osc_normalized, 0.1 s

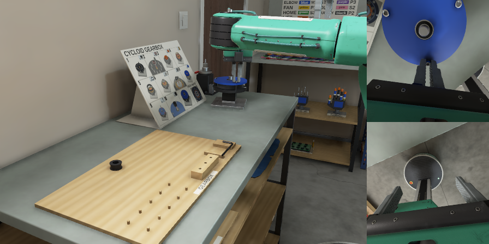R 347 -139 377, 0 1 -100, 0 -100 -1, 110. L 624 -35 127, 0 0 -100, -80 -59 0, 9. Base. Camera -23 1126 403, 59 -74 -33, -78 -62 0

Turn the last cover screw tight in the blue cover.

[0.000, 0.000, 0.000, 0.000, 0.000, 0.000, -1.00, 0.000, 0.000, 0.000, 0.001, -0.001, 0.025, 1.00, 0.000, 0.000, 0.000]
